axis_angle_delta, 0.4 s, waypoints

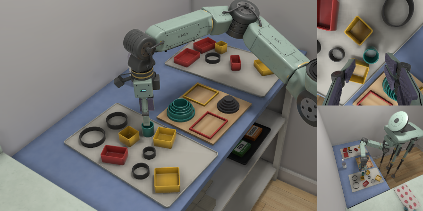R 681 223 92, 1 -1 -100, 59 -81 1, 58. Base. Camera 49 944 883, 49 -61 -62, -81 -59 -6

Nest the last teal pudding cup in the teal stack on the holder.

position: 0.2 -0.2 -3.7; rotation: 0.66 0.75 0.02 0.7; gripper: 5.1
base: 0.0 0.0 0.0
